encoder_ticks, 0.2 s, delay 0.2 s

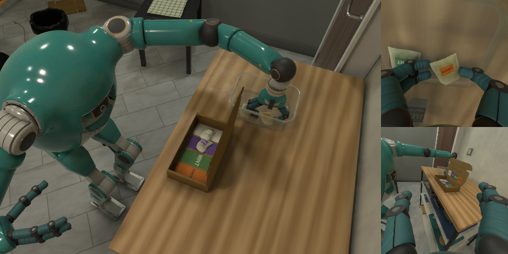R joints 16 50 66 120 140 -86 37, 328 -346 176, 38 92 -7, 90 -34 28, 126, tips 0 -75 146, 12 74 147, -12 74 147. L joints 114 57 -67 57 -90 98 37, 662 268 2, -2 0 -100, 98 18 -2, 47, tips 0 33 129, 12 -32 130, -12 -32 130. Torso joints 335. Base. Camera 717 -402 818, -27 51 -82, 88 47 1
2234,2614,2794,3412,3635,1067,2471,126,0,-75,146,12,74,147,-12,74,147,3347,2691,1284,2699,1024,3166,2466,47,0,33,129,12,-32,130,-12,-32,130,335,0,0,2048

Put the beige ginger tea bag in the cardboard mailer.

2235,2614,2793,3412,3635,1068,2471,126,0,-75,146,12,74,147,-12,74,147,3344,2690,1283,2697,1024,3163,2465,38,0,29,129,12,-27,130,-12,-27,130,335,0,0,2048
